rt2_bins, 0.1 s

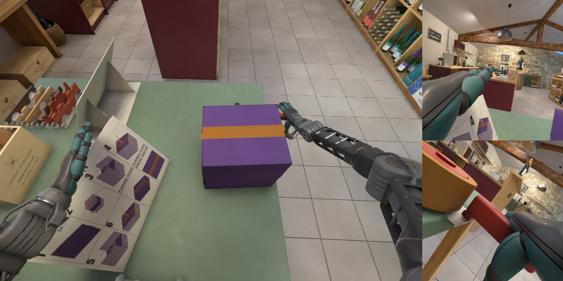R 616 -621 -29, 37 -9 -92, 91 -18 38, 96, tips 16 -35 109, 21 130 108, 4 128 109, -13 128 106. L 558 127 285, 29 -77 -57, -90 -2 -44, 29, tips 55 -104 74, 27 -143 96, 5 -153 102, -18 -144 98. Base. Head -25 58. Camera 222 -29 752, 48 -22 -85, -42 -91 0

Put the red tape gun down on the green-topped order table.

0 128 128 128 128 128 128 0 128 128 128 128 128 128 128 128 128 128 128 128 128 128 128 128 128 128 178 128 128 128 128 128 128 128 128 128 128 128 128 128 128 128 128 128
